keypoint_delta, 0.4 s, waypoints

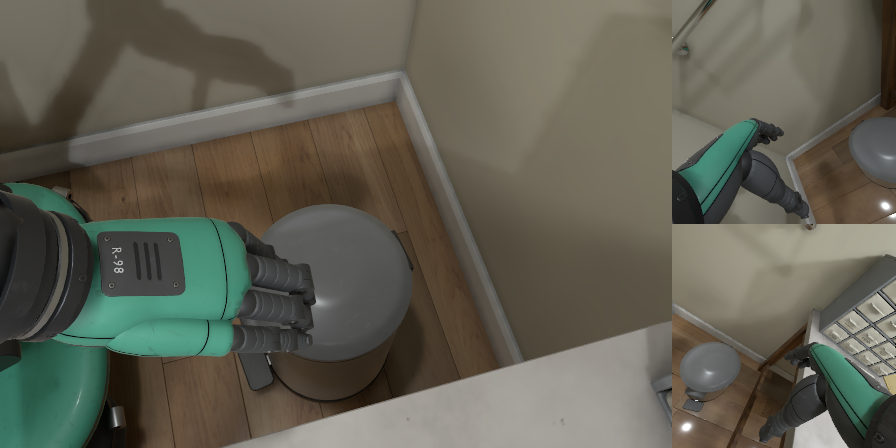R -80 394 132, -1 100 3, 97 1 22, 96, tips 15 -12 123, 21 106 124, 4 106 125, -13 107 122, -28 104 102. L -87 446 529, 0 100 0, -96 0 -27, 96, tips 15 12 123, 21 -106 124, 4 -106 125, -13 -107 122, -28 -104 102. Camera 1211, 2 90 44, 100 -2 0

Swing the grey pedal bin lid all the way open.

R487570510486477602489499533 L500500500
